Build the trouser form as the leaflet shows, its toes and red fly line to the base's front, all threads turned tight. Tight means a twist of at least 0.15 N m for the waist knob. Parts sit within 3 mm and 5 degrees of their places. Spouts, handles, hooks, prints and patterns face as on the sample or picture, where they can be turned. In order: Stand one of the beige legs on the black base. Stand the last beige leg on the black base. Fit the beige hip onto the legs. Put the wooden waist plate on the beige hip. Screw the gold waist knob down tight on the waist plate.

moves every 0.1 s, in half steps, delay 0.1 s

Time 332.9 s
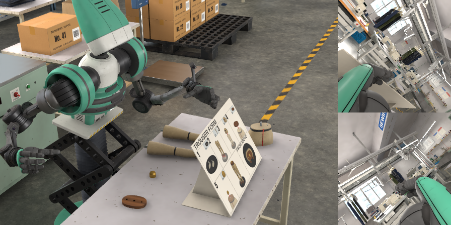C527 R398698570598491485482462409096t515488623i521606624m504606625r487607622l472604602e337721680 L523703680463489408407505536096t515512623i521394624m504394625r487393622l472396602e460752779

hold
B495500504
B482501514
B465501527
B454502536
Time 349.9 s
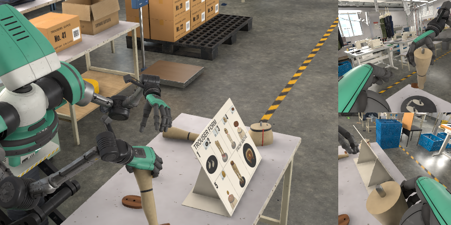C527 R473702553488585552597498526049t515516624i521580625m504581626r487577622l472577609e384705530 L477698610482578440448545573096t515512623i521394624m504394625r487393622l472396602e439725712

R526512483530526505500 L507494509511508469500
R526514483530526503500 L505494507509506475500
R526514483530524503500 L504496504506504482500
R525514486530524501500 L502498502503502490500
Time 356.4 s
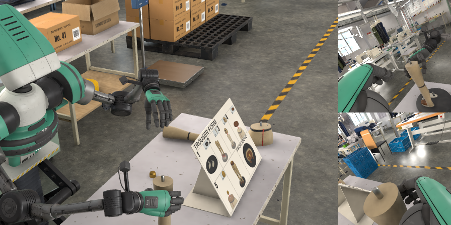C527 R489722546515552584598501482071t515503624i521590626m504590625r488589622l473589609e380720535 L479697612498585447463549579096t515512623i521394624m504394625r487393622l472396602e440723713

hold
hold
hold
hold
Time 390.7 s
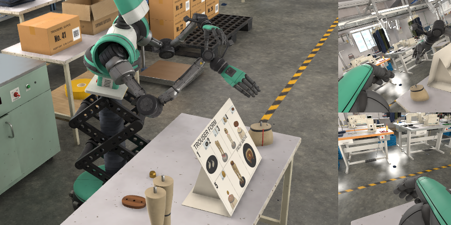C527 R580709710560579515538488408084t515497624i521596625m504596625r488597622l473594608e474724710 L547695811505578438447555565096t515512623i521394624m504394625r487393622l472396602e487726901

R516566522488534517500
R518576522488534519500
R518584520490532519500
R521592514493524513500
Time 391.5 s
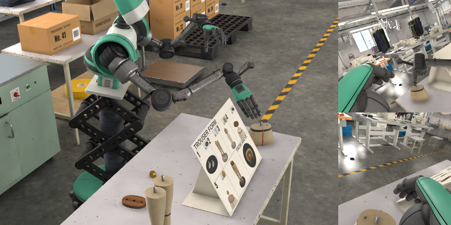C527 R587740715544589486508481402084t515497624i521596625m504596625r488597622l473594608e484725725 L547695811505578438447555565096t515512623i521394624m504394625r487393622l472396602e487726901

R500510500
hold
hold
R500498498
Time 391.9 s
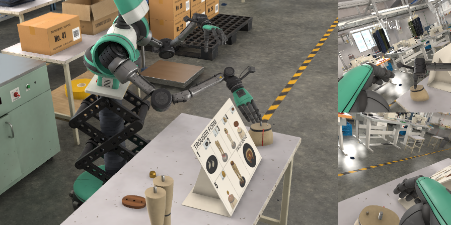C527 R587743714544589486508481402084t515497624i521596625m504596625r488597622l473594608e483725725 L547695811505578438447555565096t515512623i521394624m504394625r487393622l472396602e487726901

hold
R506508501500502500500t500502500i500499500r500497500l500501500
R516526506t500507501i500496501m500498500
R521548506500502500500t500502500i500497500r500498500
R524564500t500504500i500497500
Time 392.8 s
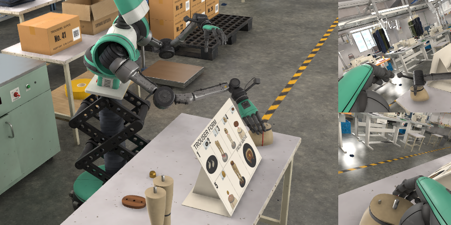C527 R593758714544589486507481402075t515503625i521592626m504593625r488594622l473594607e486725731 L547695811505578438447555565096t515512623i521394624m504394625r487393622l472396602e487726901

R500502500
hold
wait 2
Rt500501500i500498500m500497500r500497500l500497501
Rt500503500i500496500m500495500r500495500l500495502
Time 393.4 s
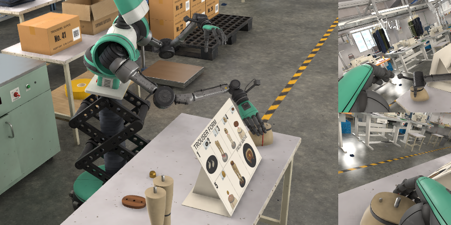C527 R594759714544589486507481402077t515501625i521593625m504593625r488593622l473593608e486725731 L547695811505578438447555565096t515512623i521394624m504394625r487393622l472396602e487726901

Ri500496500m500495500r500495500l499495501
Rt500503500i500496500m500495500r500495500l499496500
Rt500503500i500496500m500499500r500495500l500497500
Rt500503500i500495500m500501500r500495500l500496500
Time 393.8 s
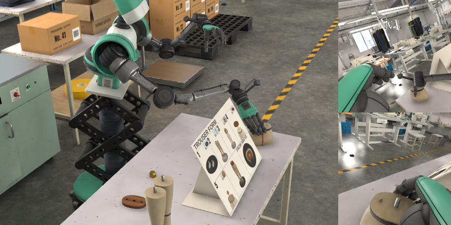C527 R594759714544589486507481402068t515504625i521588625m504588625r488587622l472586609e486725731 L547695811505578438447555565096t515512623i521394624m504394625r487393622l472396602e487726901

Rt500503500i500495500m500501500r500495500l500495500
Rt500503500i500501500r500501500
Rt500505500i500498500m500498500r500499500l500502500
Rt500517499i500491500m500494499r500498500
Rt501528497i500484499m500492499r500496500
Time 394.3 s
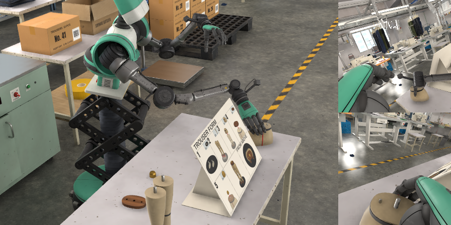C527 R594759714544589486507481402066t515506625i521587625m504588625r488586622l472583609e486725731 L547695811505578438447555565096t515512623i521394624m504394625r487393622l472396602e487726901

Rt501529496i500484499m500492499r500495500
Rt501531495i500481498m500490499l500498500
Rr500495500l500496500
Ri500480498m500490499
Rr501495500
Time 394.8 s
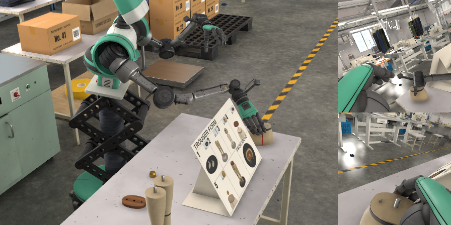C527 R594759714544589486507481402061t516509625i521585626m504586625r488585622l473581609e486725731 L547695811505578438447555565096t515512623i521394624m504394625r487393622l472396602e487726901

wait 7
R500478500
R500450500
R502414500
R500392500e516470485
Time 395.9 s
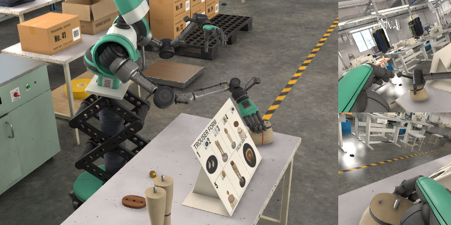C527 R594753714544589486507481402061t516509625i521584626m504585625r488584622l473581609e487724730 L548695811505578438447554565096t515512623i521394624m504394625r487393622l472396602e487726901

R498382500e520462484
R498380498
R500386500
R500392500
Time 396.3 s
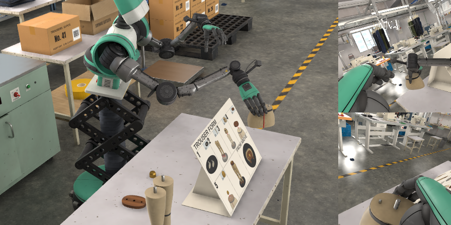C527 R594730714544589486507481402060t515509625i521584626m504585625r488584622l473581609e491716728 L547695811505578438447555565096t515512623i521394624m504394625r487393622l472396602e487726901

R498414502
R498438502
R498468502
R500488500
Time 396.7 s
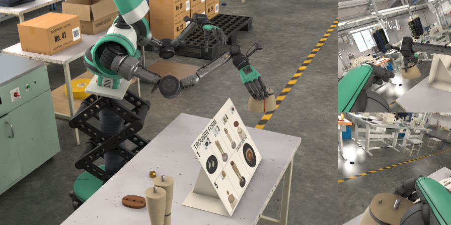C527 R594714714544589486507481402060t516509625i521584626m504585625r488584622l473581609e494710728 L547695811505578438447555565096t515512623i521394624m504394625r487393622l472396602e487726901

hold
hold
R498496500
R498486500i499483498m501492499r500495499e499492506 L498488500e498490502
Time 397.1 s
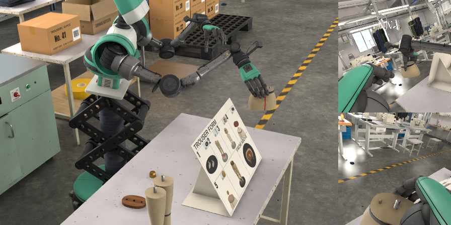C527 R594714714544589486507481402060t516509625i521584626m504585625r488584622l473581609e494710728 L547695811505578438447555565096t515512623i521394624m504394625r487393622l472396602e487726901

R496470500e496480516 L496474500e496474502
R496452502500500498500e493462525 L496456502500500498500e492456501
R496444502e493450529 L494448501e490446501
R496436502e495442530 L496440502e494440499
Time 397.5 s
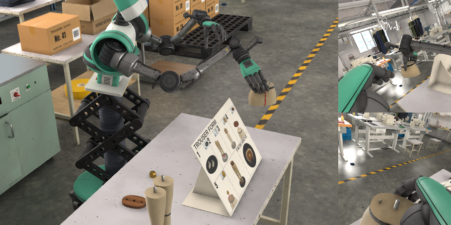C527 R593705714545588486506481402061t516509625i521584626m504585625r488584621l473581609e493703733 L547687811506578438447555565096t515512623i521394624m504394625r487393622l472396602e486718901

R498448500e493444525 L498448500e494446497
R500456500e492446521 L500456500e490450497
R500460500e492446517 L500460500e488452499
R498454502e492444517 L500456500e490450497
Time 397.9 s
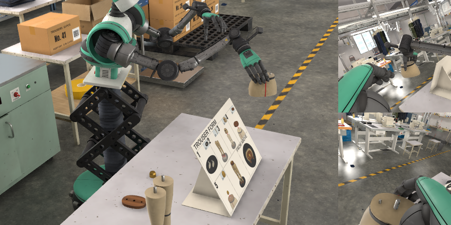C527 R593695714544588486507481402060t516509625i521584626m504585625r488584621l473581609e492692737 L547677811506578438447555565096t515512623i521394624m504394625r487393622l472396602e485707901

R498452500e492442517 L500454500e492450497
R500456502e492444515 L500458500e490452497
R500458500e494444516 L500460500e492454497
R500462500e494446516 L500460500e492456497
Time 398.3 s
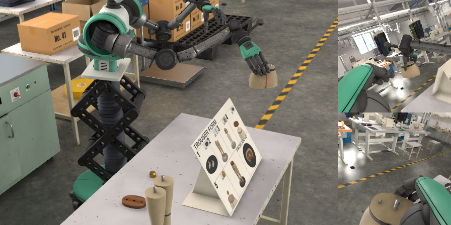C527 R593686714545588486506481402060t516509625i521584626m504585625r488584621l473581609e490680741 L547668811505578438447555565096t515512623i521394624m504394625r487393622l472396602e483697900

R500462500e494446516 L500460500e492456497
R498470500e493450513 L500470502e488460497
R498482502e495464514 L500482502e488472499
Re499486510 L500496500500500502500e494488499
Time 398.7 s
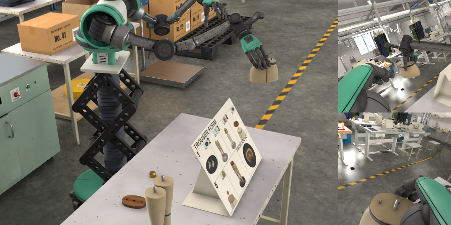C527 R594680714545588486506481402060t516509625i521584626m504585625r488584621l473581609e489670743 L547662811506578438447555565096t515512623i521394624m504394625r487393622l472396602e481689899

R500502500
hold
hold
hold
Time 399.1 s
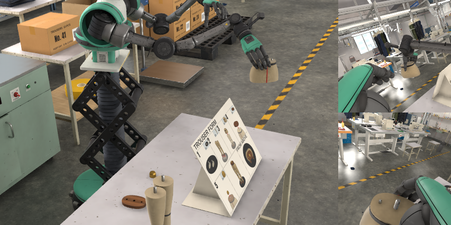C527 R594681714544589486507481402060t516509625i521584626m504585625r488584621l473581609e489671744 L548663811505578438446554565096t515512623i521394624m504394625r487393622l472396602e481689899

B500498499
B499492497
B499483494
B498473491
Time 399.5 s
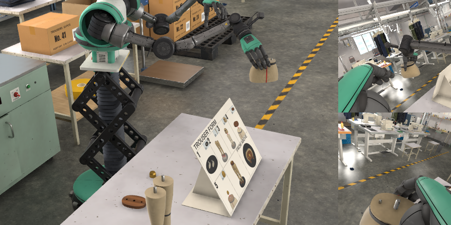C527 R593681711544588485506481402060t516509625i521584626m504585625r488584621l473581609e488671740 L547662809504578438447555565096t515512623i521394624m504394625r487393622l472396602e481689896

Rt500531494r501495500 B497464488
B496456486
B496450484
R496496500500500500500 B496445482
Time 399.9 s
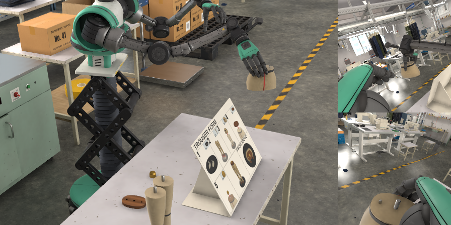C527 R585681687544588484502481402060t515508624i521584626m504585625r488584622l473581609e482671721 L543662786502578438450554567096t515512623i521394624m504394625r487393622l472396602e481689876

R498496500 B495441480
B495439479
B495439479
B495441480
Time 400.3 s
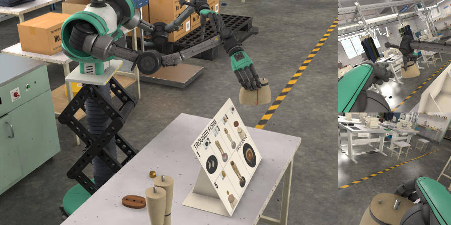C527 R572681653543589481496481402060t515508624i521584626m504585625r488584622l473581609e471671694 L537662754498578438454554570096t515512623i521394624m504394625r487393622l472396602e480689849

B495444481
B496448483
B497454484
B497461487
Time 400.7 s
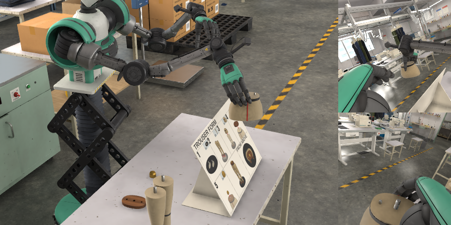C527 R560681624542588479491481402060t515508624i521584626m504585625r488584622l473581609e461671670 L529662727495579438457554572096t515512623i521394624m504394625r487393622l472396602e477689824

Rt502531495i499483498m500492499 B497470490
B498479493
B499489496
B500494498
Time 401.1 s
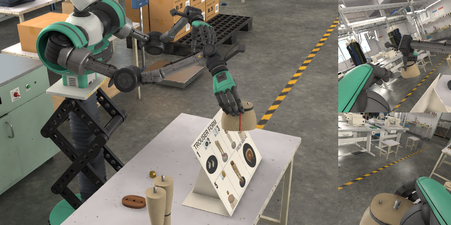C527 R553681611541588479489481402060t515508625i521584625m504585625r488584622l473581609e456671659 L525662714494579439459554573096t515512623i521394624m504394625r487393622l472396602e476689813

B502490497
B503479492
B504466488
B504456485
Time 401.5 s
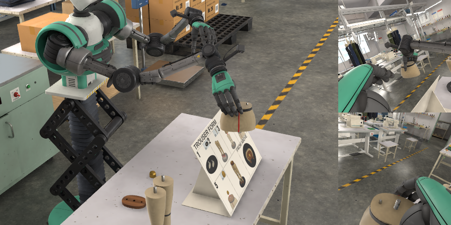C527 R551680603540588477487480403060t515508625i520584625m504585625r488584622l473581609e453671651 L524662708492578438460555573096t515512623i521394624m504394625r487393622l472396602e476689805

R493500485502500500500 B505447482
B506441480
B507437478
B507435477
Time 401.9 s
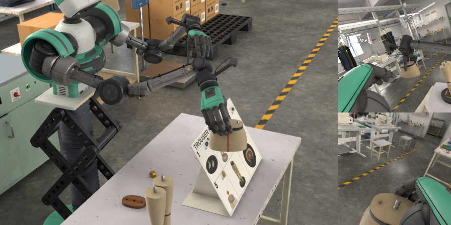C527 R538681570539589475482481404060t515508625i520584625m504585625r488584622l473581609e444670625 L517662676489578439464554576096t515512623i521394624m504394625r487393622l472396602e475689777

B506434477
B506435478
B506439479
Rt503531495 B506444480
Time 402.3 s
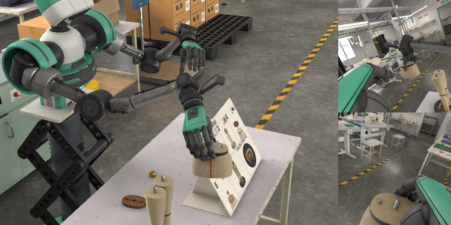C527 R521681535537589473476481405060t515508625i520584625m504585625r488584622l473581609e431670596 L507662641485579440469554578096t515512623i521394624m504394625r487393622l472396602e472689746

B505451483
B504460486
B503471489
R499494508 B502482493
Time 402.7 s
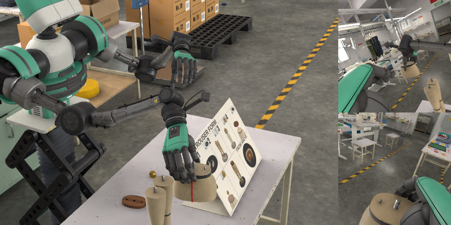C527 R509681512536589472472482406060t516508625i520584625m504585625r488584622l473581609e422670578 L500662619483579441473554580096t515512623i521394624m504394625r487393622l472396602e469689726

hold
hold
hold
hold
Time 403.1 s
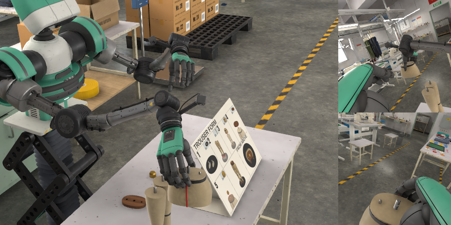C527 R508681512536589471471481406060t516508625i520583625m504584625r488583622l473581609e421670577 L499662619482578440473554579096t515512623i521394624m504394625r487393622l472396602e468689724

hold
hold
Rt501532495
hold
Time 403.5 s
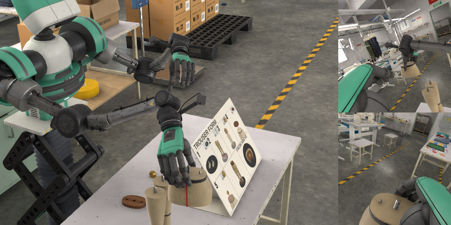C527 R507681511536589471471481406060t516508625i520583625m504584625r488583622l473581609e421670576 L499662618482578441473554580096t515512623i521394624m504394625r487393622l472396602e468689724

hold
hold
R498496502500498500500
R493488505500492500500
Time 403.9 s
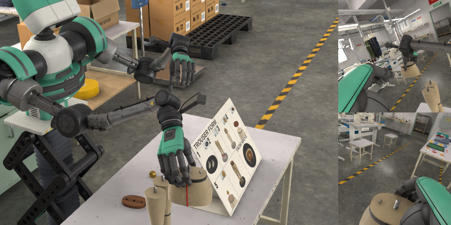C527 R508681511536589471472481406060t516509625i520584625m504584625r488583622l473581609e420671576 L499662618482578440473554580096t515512623i521394624m504394625r487393622l472396602e468689724

R487482511500484500500
R480478516500474500500e470542481
R476482522500466500500t500531494e457548470
R473488525500462500500e446546460
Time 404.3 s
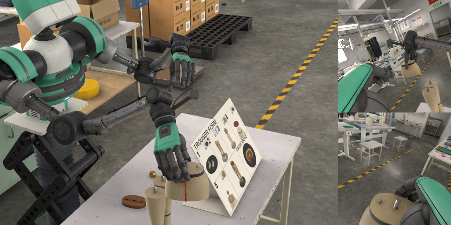C527 R505677515540589478488481403060t516509625i520583625m504584625r488583622l473581609e415678573 L499662618482578440473554580096t515512623i521394624m504394625r487393622l472396602e468689724

R473494527500460500500e444542462
R475496528500458500500
R475496528500458500500
R475496526500460500500
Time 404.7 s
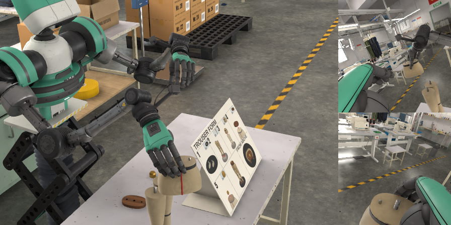C527 R500677521545589490516481403060t515509624i520583625m504584625r488584622l473581609e404687567 L499662618482578440473554580096t515512623i521394624m504394625r487393622l472396602e468689724

R475496526500460498500
R475496526500460498500
R475498526500460500500
R475496526500460500500
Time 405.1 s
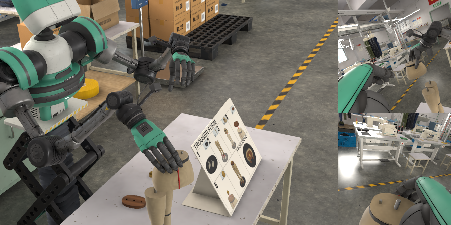C527 R495677527546589503543481412060t515509624i520583625m504584625r488584622l473581609e397692565 L499662618482578440473554580096t515512623i521394624m504394625r487393622l472396602e468689724

R475496526502460500500
R477498526502460500500
R477498526500460500500
R477498526500460500500
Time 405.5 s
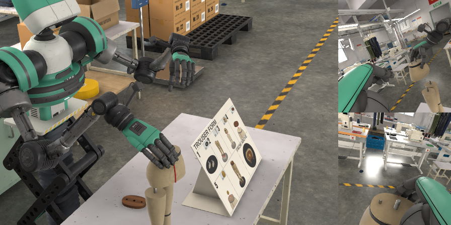C527 R491677533543589517566481427060t515509624i520583625m504585625r488584622l473581609e391694563 L499662618482578440473554580096t515512623i521394624m504394625r487393622l472396602e468689724

R477496526500460500500
R477502526500462500500
R479506524500464500500
R484508518500470500500
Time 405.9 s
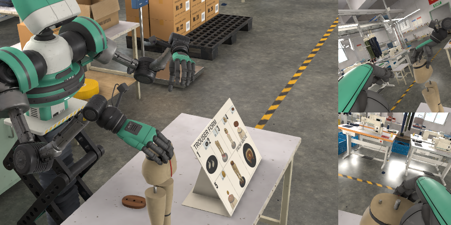C527 R486678538537589527583481448060t515509624i520583625m504584625r488584622l473581609e387695561 L499662618482578440473554580096t515512623i521394624m504394625r487393622l472396602e468689724

R489508513500480500500
R493506507500490500500
hold
hold
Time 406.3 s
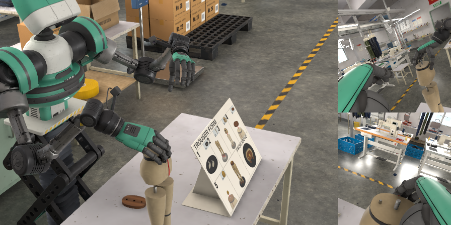C527 R484680540534589531588481456060t515509624i520583625m504584625r488584622l473581609e386695561 L499662618482578440473554580096t515512623i521394624m504394625r487393622l472396602e468689724

hold
R502508500502498502500
R504518500501496506500
R506522501501496508500
R504518500499496506500
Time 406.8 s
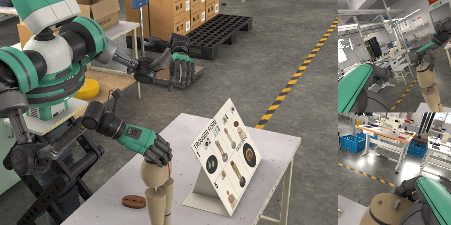C527 R485683540530590532589485458060t515509624i520583625m504585625r488584622l473581609e387695561 L499662618482578440473554580096t515512623i521394624m504394625r487393622l472396602e468689724

R502510500
hold
hold
hold
R500500502
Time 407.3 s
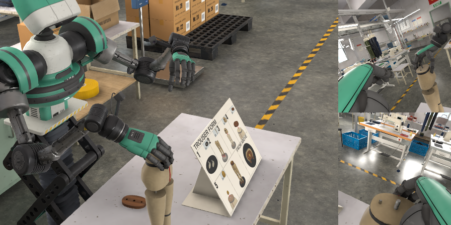C527 R485684540529590532590486459060t515509624i520583625m504585625r488584622l473581609e387695561 L499662618482578440473554580096t515512623i521394624m504394625r487393622l472396602e468689724

R500504502
R498508502
R498508500
R498508500
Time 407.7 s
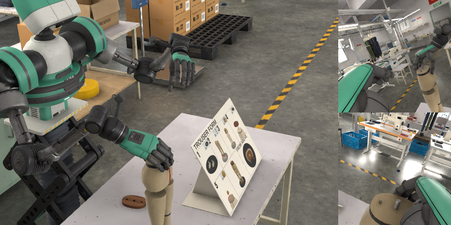C527 R485686540529590532590486459060t515509624i520583625m504585625r488584622l473581609e386696561 L499662618482578440473554580096t515512623i521394624m504394625r487393622l472396602e468689724

R498508500
R500508500
R500508500
R500510500
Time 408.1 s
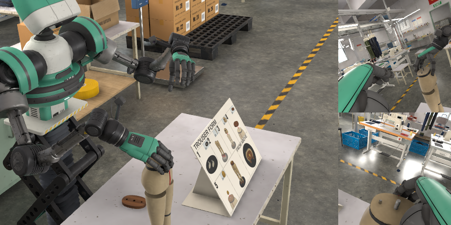C527 R485688540529590533590486459060t515509624i520583625m504584625r488584622l473581609e385696562 L499662618482578440473554580096t515512623i521394624m504394625r487393622l472396602e468689724

R498510500
R498508500
R498508502
R500506502
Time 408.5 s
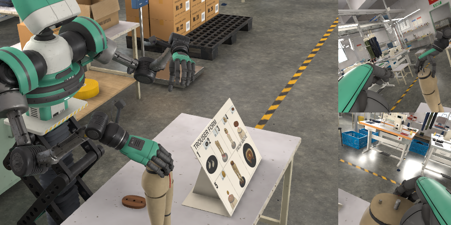C527 R485691540529590532590486459060t515509624i520583625m504585625r488584622l473581609e384698562 L499662618482578440473554580096t515512623i521394624m504394625r487393622l472396602e468689724

hold
hold
R498498500
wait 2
Rt500524497i500487499m500494500r500496500
Rt500508500i500496500m500498500r500499500
Rt500499500i500501500m500501500r500501500
R500500500t500499500i500501500m500501500r500501500l500502500
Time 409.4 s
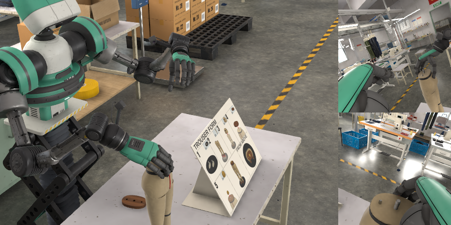C527 R485691540529590532590486459064t515506625i521585625m504586626r488584622l473581609e384698562 L499662618482578440473554580096t515512623i521394624m504394625r487393622l472396602e468689724

R500500500t500499500i500502500m500502500r500502500l500503500
Rt500499500i500502500m500503500r500503500l500504500
Rt500494500i500506500m500506500r500506500l500507500
Rt500492500i500508500m500508500r500508500l500509499
Rt500495500i500506500m500504500
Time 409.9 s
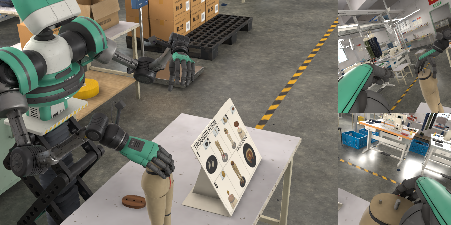C527 R485691540529590532590486459075t515501625i521591626m504592626r488591622l472590609e384698562 L499662618482578440473554580096t515512623i521394624m504394625r487393622l472396602e468689724

Rm500502500l500505498
Rt500501500
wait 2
R500476500t500496500i500505500m500505500r500505500l500506497
R500452502
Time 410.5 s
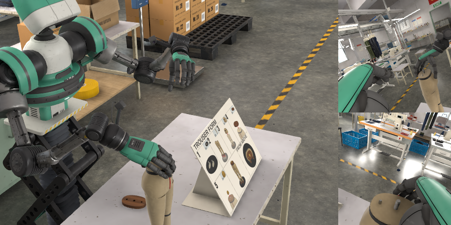C527 R485691540529590532590486459079t515499625i521594626m504594626r488594622l473593608e385697562 L499662618482578440473554580096t515512623i521394624m504394625r487393622l472396602e468689724

R497422506498496502500
R492412515496490504500l499504498
R487430531491480505500
R479462546485472507500
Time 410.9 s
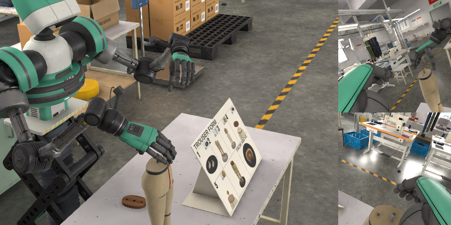C527 R484676542526591532592486463088t515495624i521598626m504598626r488599622l473595607e390690558 L499662618482578440473554580096t515512623i521394624m504394625r487393622l472396602e468689724

R476488554483466504500
R474500554481464504500
R474506554481464504500
R474504556481466504500
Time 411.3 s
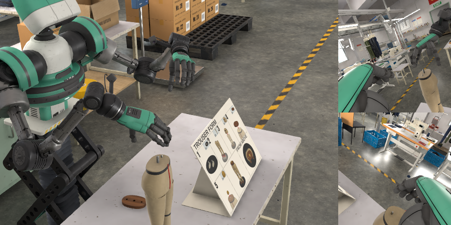C527 R479674553516596525598487488088t515495624i521598626m504598626r488599622l473595607e389690557 L499662618482578440473554580096t515512623i521394624m504394625r487393622l472396602e468689724

R476504558481466504500
R474506556481466504500
R474516556481464504500
R474530556482464502500
